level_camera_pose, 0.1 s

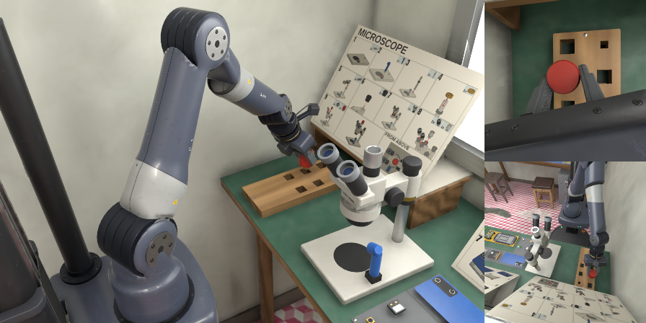R 134 689 997, 39 86 33, 64 0 -76, 41. Base. Camera 766, -3 57 82, 100 6 0
R534672499539586533564500424041 B500500500

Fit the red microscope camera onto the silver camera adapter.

R535663495539586532564500423031
